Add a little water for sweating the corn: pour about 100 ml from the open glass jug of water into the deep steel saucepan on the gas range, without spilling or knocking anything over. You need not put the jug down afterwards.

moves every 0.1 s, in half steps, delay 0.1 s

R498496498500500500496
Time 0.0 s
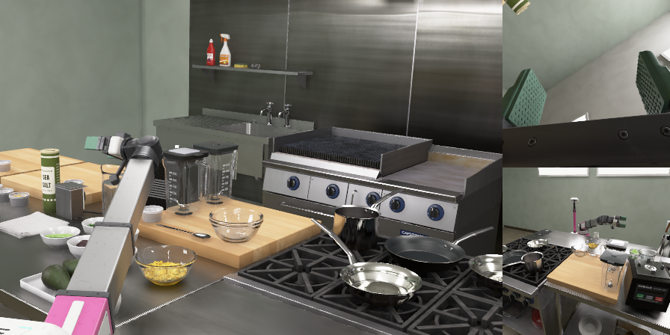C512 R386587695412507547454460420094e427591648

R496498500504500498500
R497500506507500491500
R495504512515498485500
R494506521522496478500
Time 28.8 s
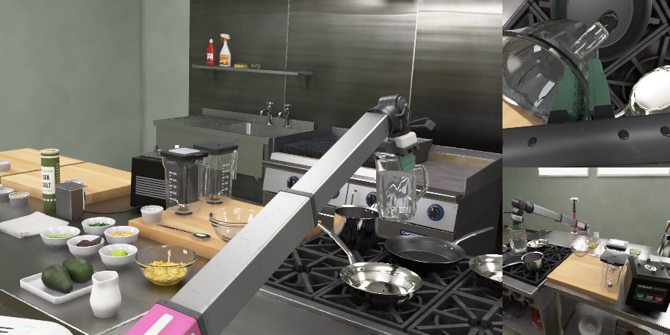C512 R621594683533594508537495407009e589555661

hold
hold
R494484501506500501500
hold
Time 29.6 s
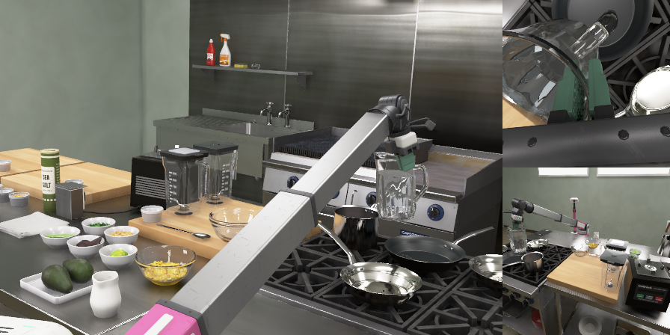C512 R621594684533594508537495407009e590555661

hold
hold
hold
hold
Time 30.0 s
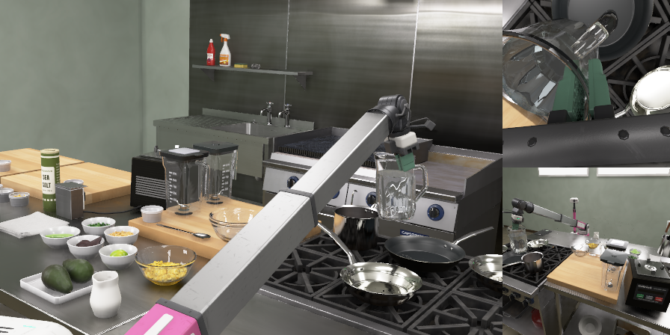C512 R621594684533594508537495407009e589555660

hold
hold
hold
hold
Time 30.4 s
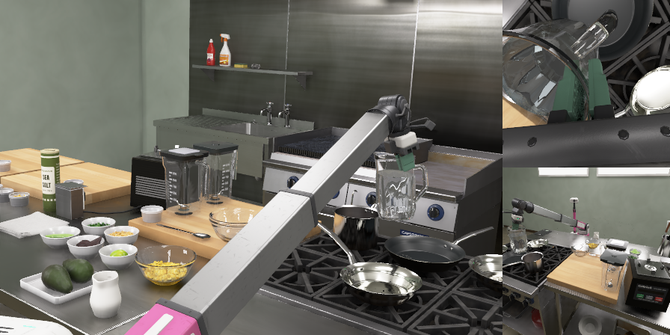C512 R621594684533594508537495407009e589555660

hold
hold
hold
hold
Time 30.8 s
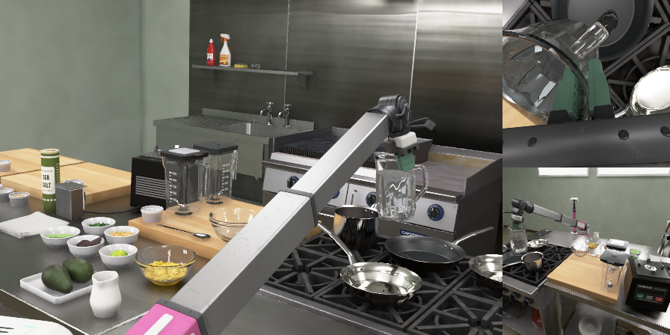C512 R621594684533594508537495407009e589555660

done
